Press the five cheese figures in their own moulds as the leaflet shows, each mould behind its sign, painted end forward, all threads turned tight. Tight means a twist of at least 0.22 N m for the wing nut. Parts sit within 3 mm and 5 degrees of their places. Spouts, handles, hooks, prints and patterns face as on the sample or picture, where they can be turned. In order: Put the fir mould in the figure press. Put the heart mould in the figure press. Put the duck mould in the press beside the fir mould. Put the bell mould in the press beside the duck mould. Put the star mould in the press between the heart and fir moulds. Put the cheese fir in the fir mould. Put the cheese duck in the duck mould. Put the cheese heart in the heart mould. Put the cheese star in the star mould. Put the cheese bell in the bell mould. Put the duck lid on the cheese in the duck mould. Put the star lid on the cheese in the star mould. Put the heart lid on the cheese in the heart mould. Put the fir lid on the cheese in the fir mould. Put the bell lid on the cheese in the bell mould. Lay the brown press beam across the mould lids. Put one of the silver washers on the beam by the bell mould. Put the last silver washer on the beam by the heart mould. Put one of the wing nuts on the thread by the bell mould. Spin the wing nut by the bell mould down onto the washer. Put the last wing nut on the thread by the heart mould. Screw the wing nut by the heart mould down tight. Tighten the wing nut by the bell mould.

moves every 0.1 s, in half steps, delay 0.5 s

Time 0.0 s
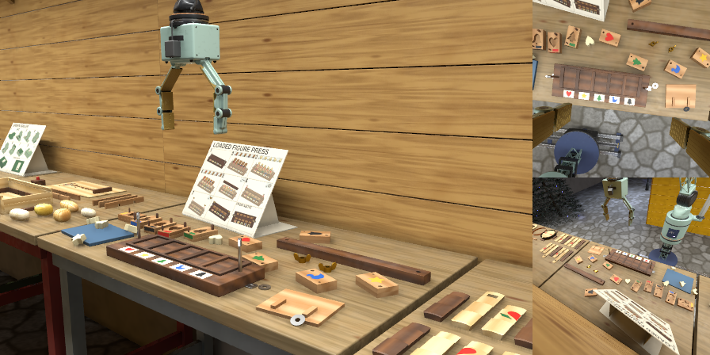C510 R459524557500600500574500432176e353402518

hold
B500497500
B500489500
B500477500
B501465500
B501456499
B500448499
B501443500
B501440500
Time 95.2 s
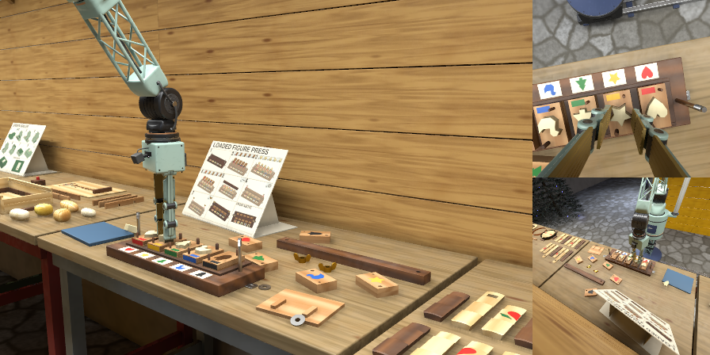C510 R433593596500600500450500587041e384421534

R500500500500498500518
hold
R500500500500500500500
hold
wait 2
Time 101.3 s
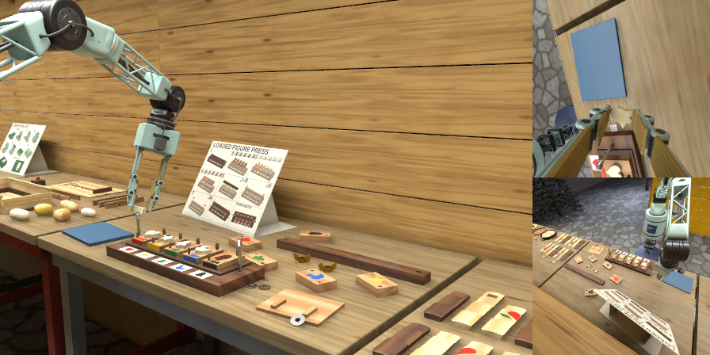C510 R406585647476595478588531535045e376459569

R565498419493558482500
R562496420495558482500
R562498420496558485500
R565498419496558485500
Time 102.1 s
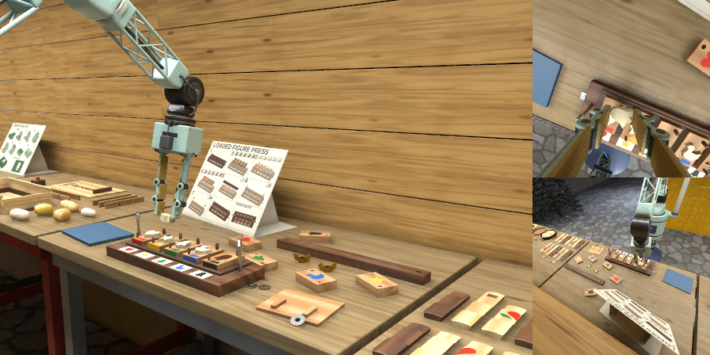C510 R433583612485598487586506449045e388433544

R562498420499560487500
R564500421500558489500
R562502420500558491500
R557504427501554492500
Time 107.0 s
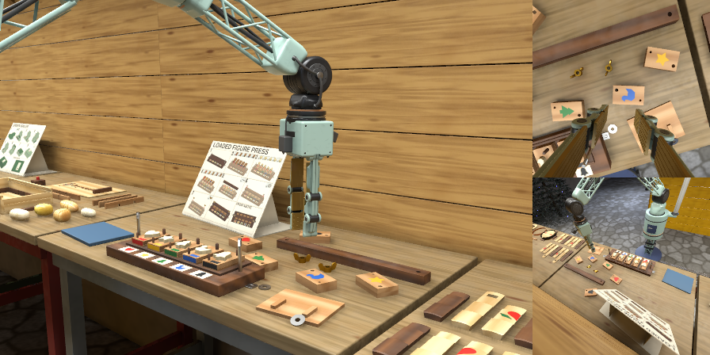C510 R525578546498600499541500409054e430439500

hold
hold
R500506500500500500540
R500512500500500500540
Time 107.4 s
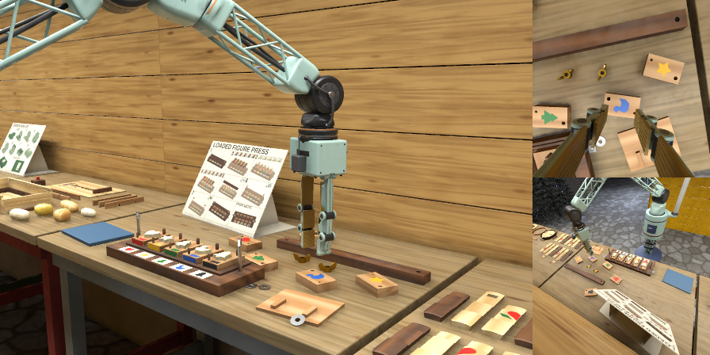C510 R530588545499600500547500412054e436448500

R500526500500500500540
R500534500500500500540
R502542501500500500528
R500546500
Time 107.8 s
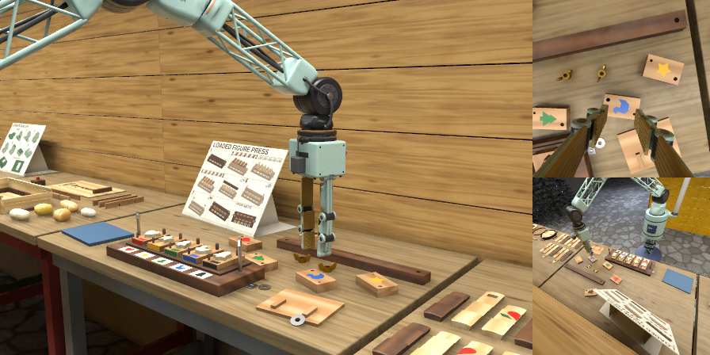C510 R530588545500600500547500412054e436448500

R500546500
R502540501501500498500
R500534500
R500528500
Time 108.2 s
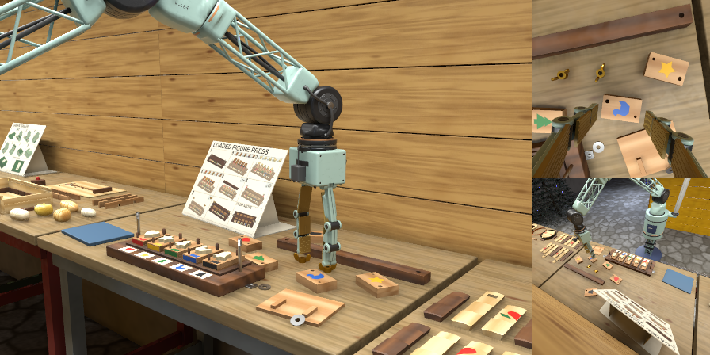C510 R530594545500600500547500412100e438450501

R500520500
R500512500
hold
hold
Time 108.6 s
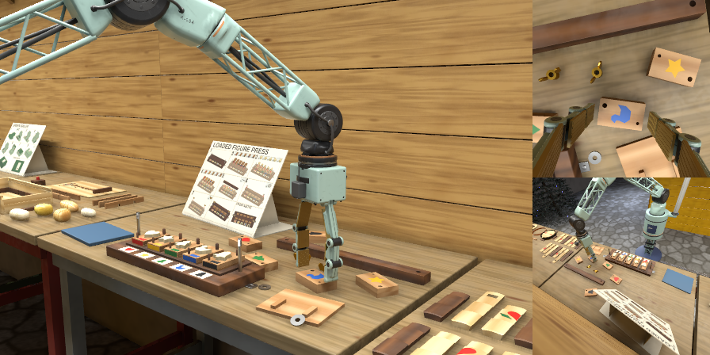C510 R531603545500600500547500412106e440456502

hold
hold
R500500500500500500477
hold
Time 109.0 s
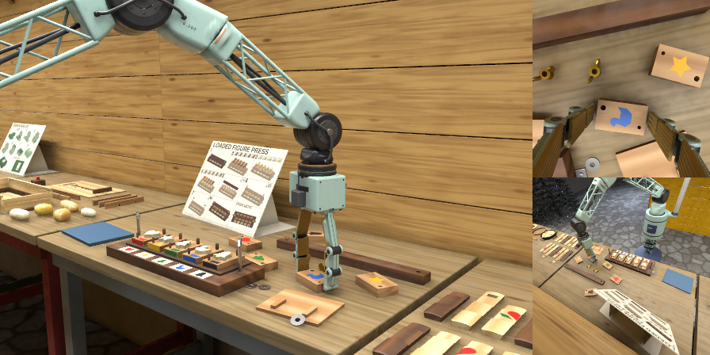C510 R530607545500600500547500412106e441458503

hold
hold
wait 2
R500498500
R500486500
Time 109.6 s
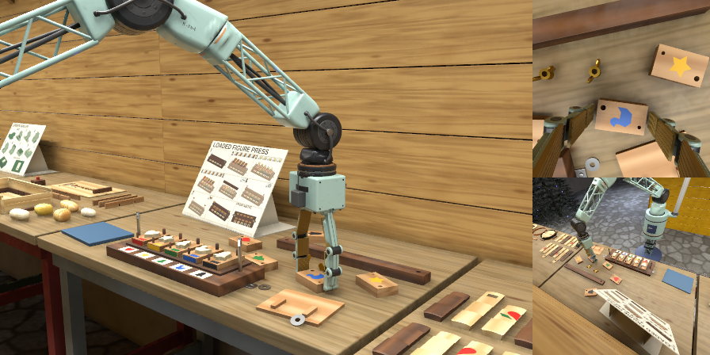C510 R530607545500600500547500412103e441458502

R499466502
R492436503500504500500
R484412506500508500500
R464396512499518502500
R443398520499528502500
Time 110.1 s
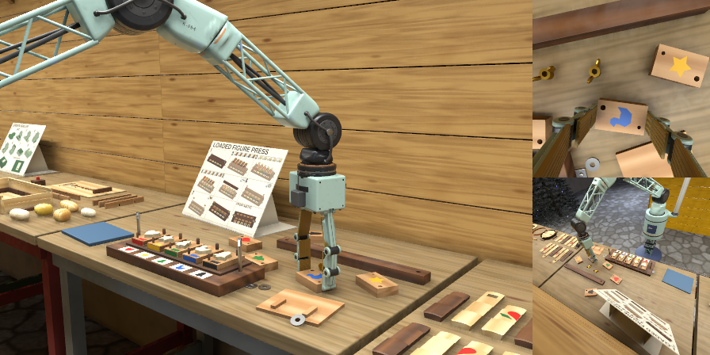C510 R530607545500600500547500412091e441458502

R422420528498538504500
R403444536498548504500
R392472540498554504500
R387488542500554504500
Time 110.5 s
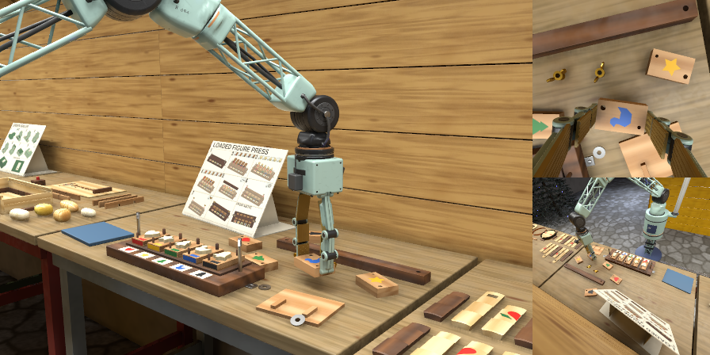C510 R529594546501600500544500410091e437449501

R387498542500554504500
R387502542499556506500
R387504542500556504500
R390508541500554504500
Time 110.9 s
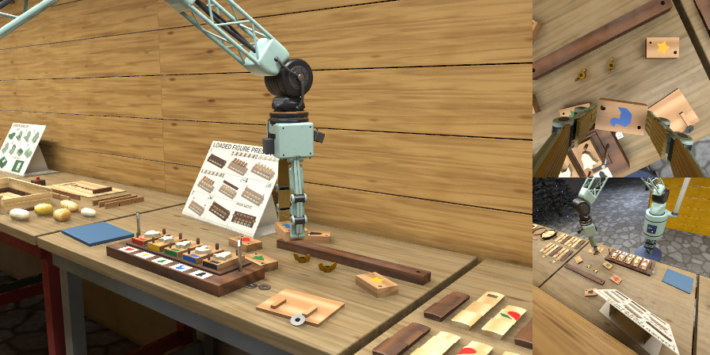C510 R513577552502600501517500402091e423431502

R399518536500550504500
R414528532500544504500
R436538526500532504500
R457542518500520504500
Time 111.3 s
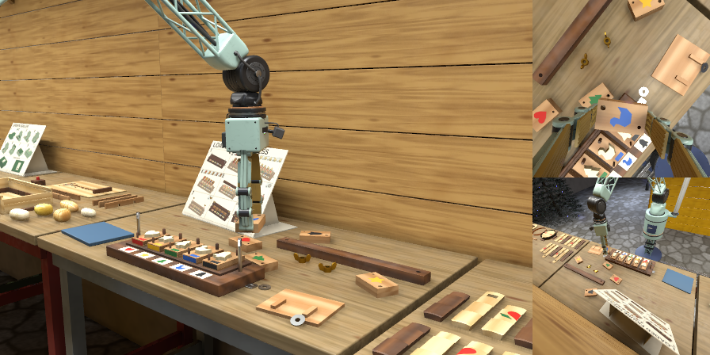C510 R489575561502600500475501403091e409420507

R479536508501512503500
R493524501
R498510499
hold
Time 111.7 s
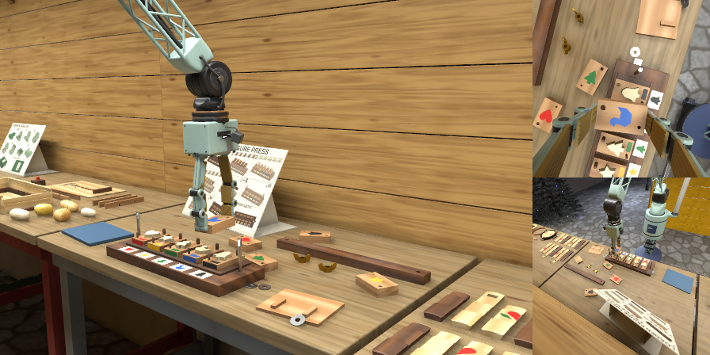C510 R467579569502600500441501419091e398415513

hold
hold
hold
R500508500
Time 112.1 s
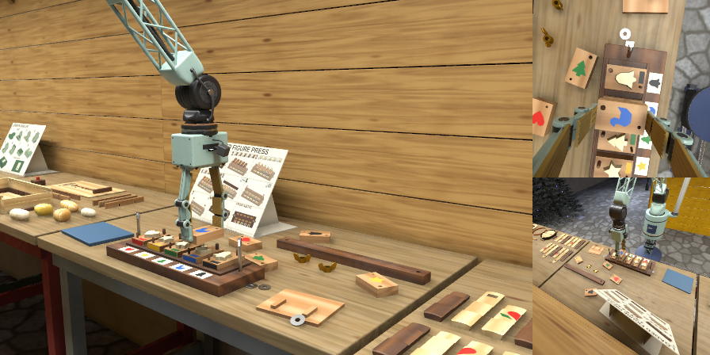C510 R461586571501600500433500426091e398417516

R500516500
R499518502
R500516500
R500516500
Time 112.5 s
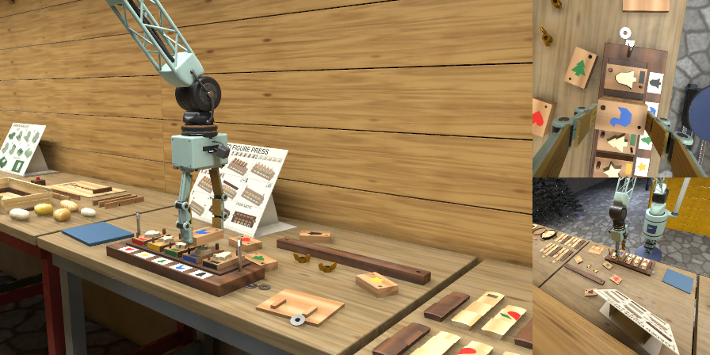C510 R461586571500600500433500426091e398418516

R500518500
R500516500
R500516500
hold
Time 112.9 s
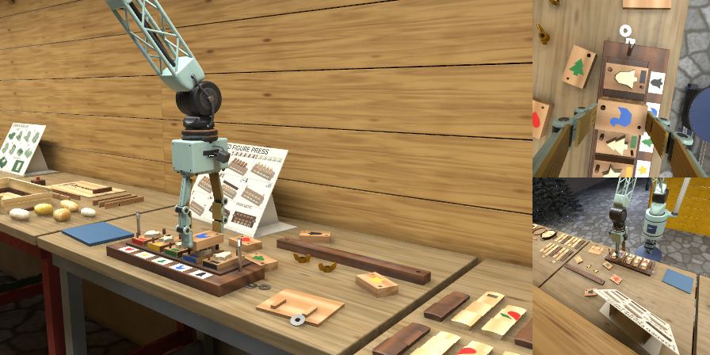C510 R461589571500600500433500426091e399419517

hold
hold
R500502500500500500510
R500502500500500500509
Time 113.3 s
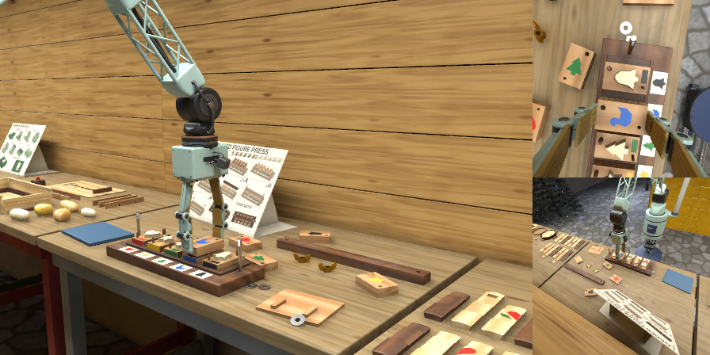C510 R461593571500600500433500426091e401421519

hold
hold
R500496500
R500486500
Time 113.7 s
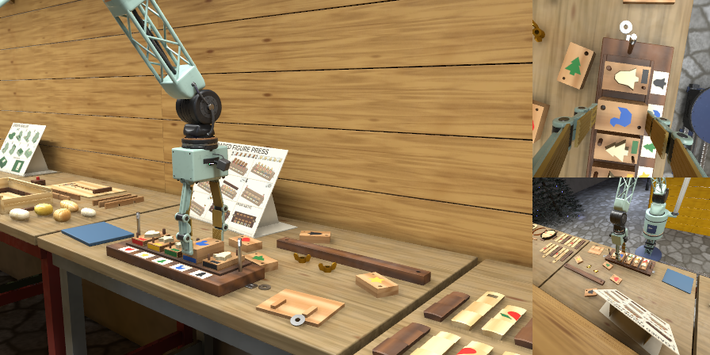C510 R461594571500600500433500426091e401422519

R501472498
R510452498500502500500
R523438493500504500500
R555442481499508502500
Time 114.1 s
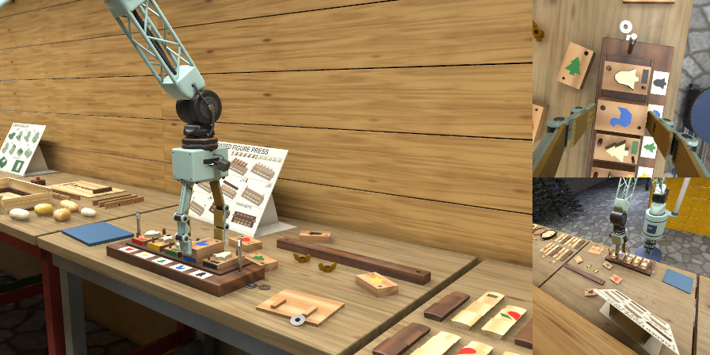C510 R461594571500600500433500426100e401422519

R587458471499510502500
R609478468499512502500
R612488465500514500500
R615498464501516498500
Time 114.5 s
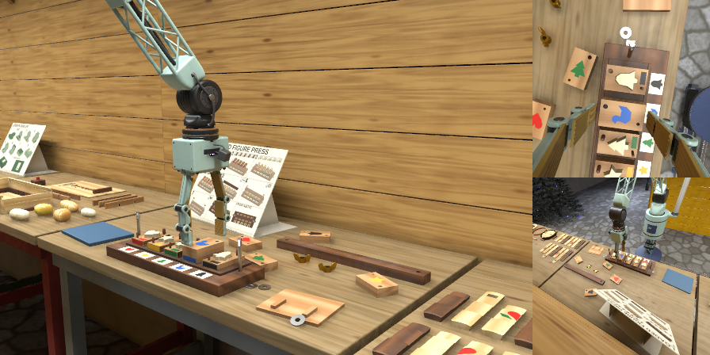C510 R462586571501600500432501426100e399419517

R617500463501516498500
R617502463499514497500
R617504463500514496500
R616504462500516496500
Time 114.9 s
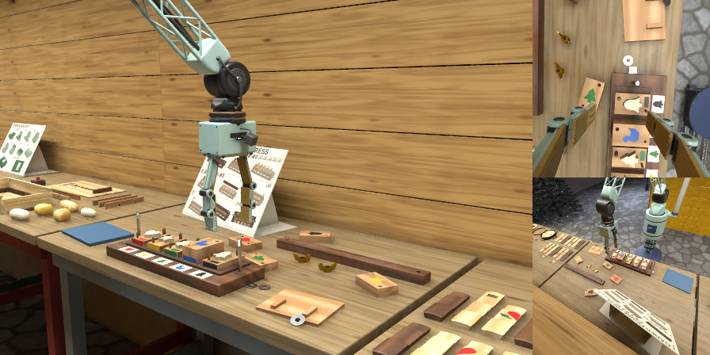C510 R481578565499600500427499432100e405419511

R616502462500516496500
R617504463500514496500
R617504463500514496500
R617508465500516496500
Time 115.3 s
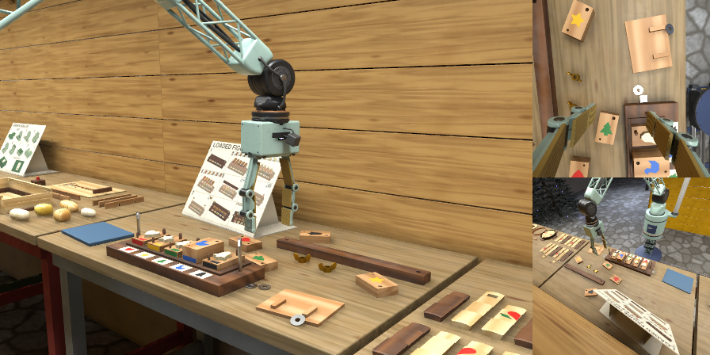C510 R506577557498600500420498441100e419430506

R615510464501516494500
R608518465501514494500
R600530468500512496500
R578544478500508496500
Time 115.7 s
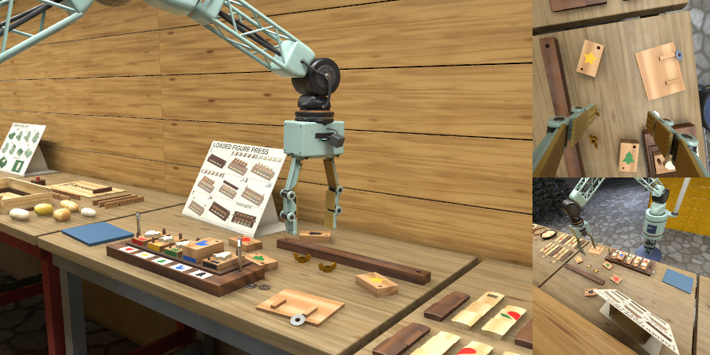C510 R531577548498600500413498450100e433444501

R553550484500506496500
R529540493
R513532499500502496500
R504516500
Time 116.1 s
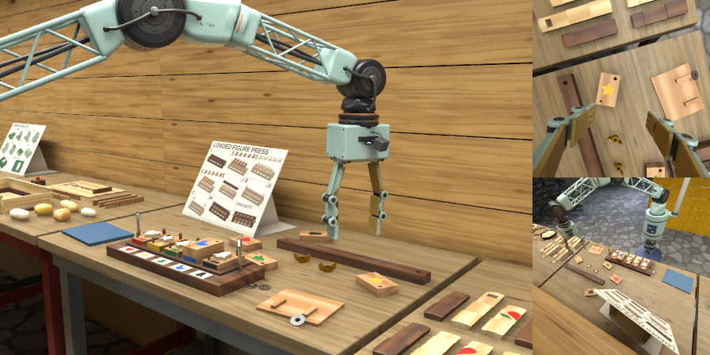C510 R555579541498600500408498460100e448466497

hold
R502500501501500498500
hold
R500502500500500500469
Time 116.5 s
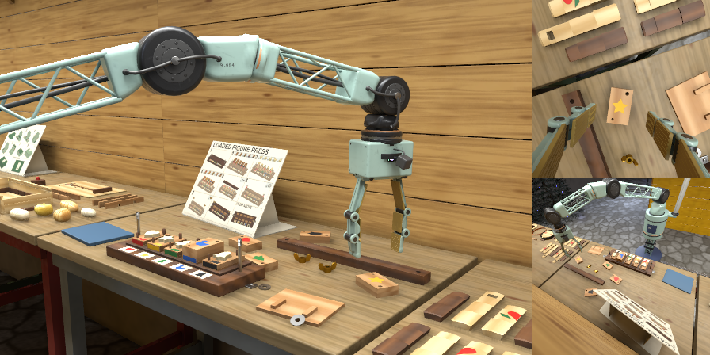C510 R564588538499600500407499463100e456486496

R500506500
R500514500
R500526500
R500540500
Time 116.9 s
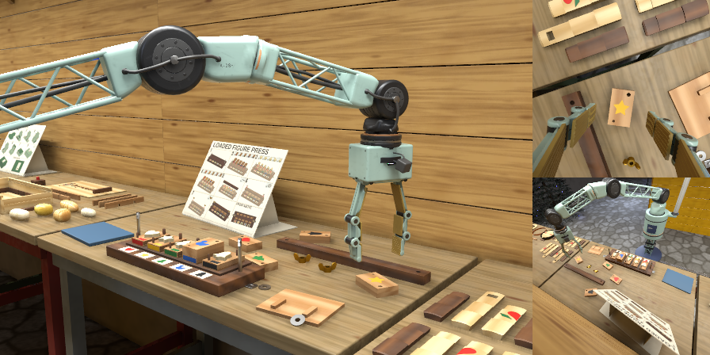C510 R565589538500600500407500464100e456486496

R502548501
R502548501
R502542501
R500534500
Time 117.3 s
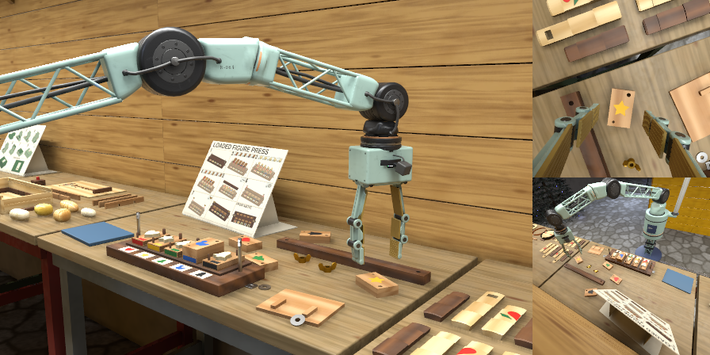C510 R565591538500600500407500464080e456487496

R500522500
R500516500
hold
hold
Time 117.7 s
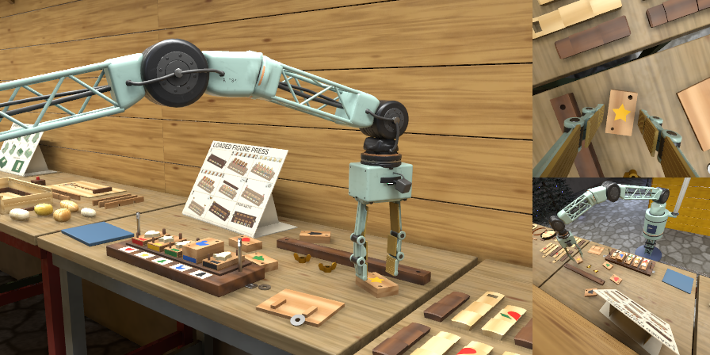C510 R565602538499600500407499464069e457492496

hold
hold
R500502500500500500478
hold
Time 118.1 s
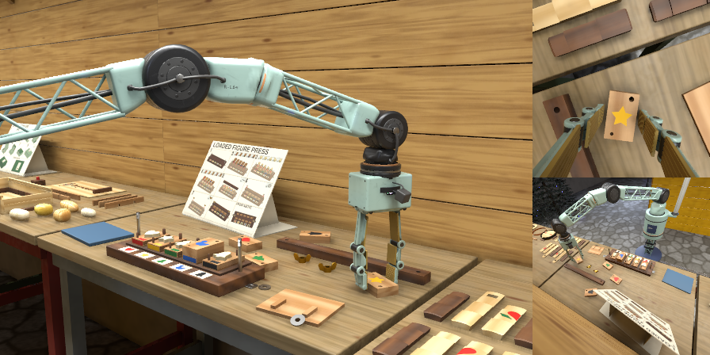C510 R565606538500600500407500464069e458494497

hold
hold
hold
hold
R500498500
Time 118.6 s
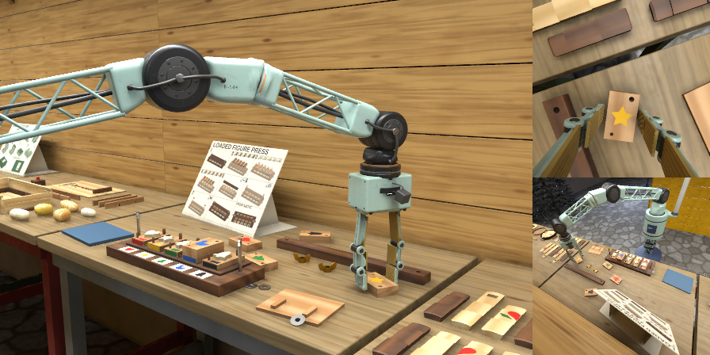C510 R565606538500600500407500464069e458494497

R500488500500500500490
R499472502
R491444505500496500500
R479422508500490500500
R457414518500482500500
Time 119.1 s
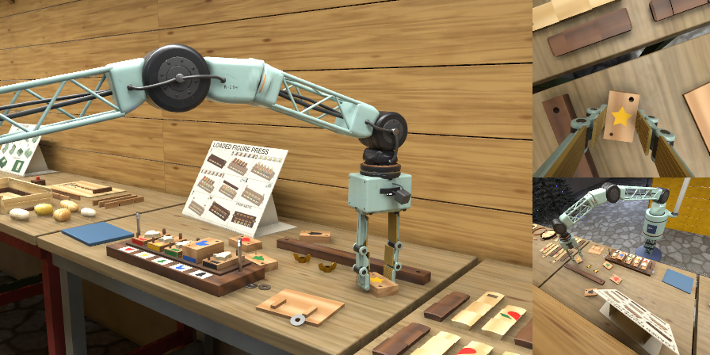C510 R565606538500600500407500464055e458494497

R435426528499472502500
R415446539499464502500
R402464544499456502500
R396482547498454504500
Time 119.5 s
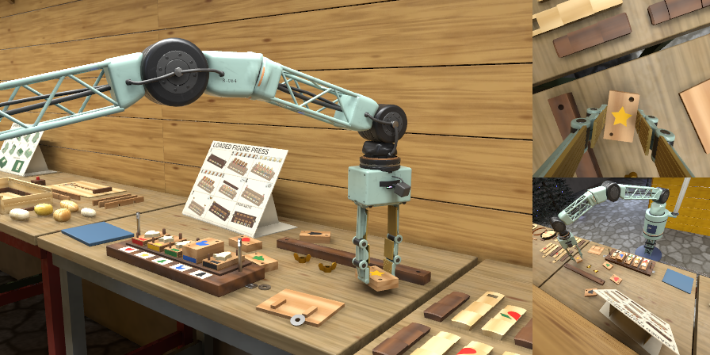C510 R564601538500600500407500463055e457489496

R394492547498454504500
R394496547498452504500
R392496546498452504500
R393498549498454505500
